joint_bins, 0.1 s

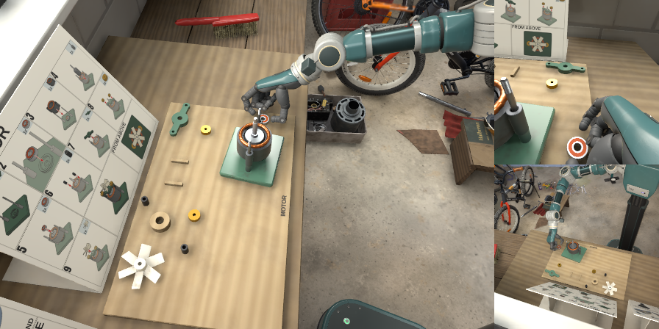R joints 25 68 -46 89 92 -29 13, 539 -307 21, 2 51 -86, 100 -5 -1, 24, tips 16 20 106, 16 74 108, 6 43 74, -10 40 66, -21 39 60. Torso joints 765. Camera 365 280 721, 19 -53 -83, -93 -37 3

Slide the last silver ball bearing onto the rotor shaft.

127 127 128 126 129 129 126 64 128 128 128 128 128 128 128 128 128 128 128 128 128 128 128 128
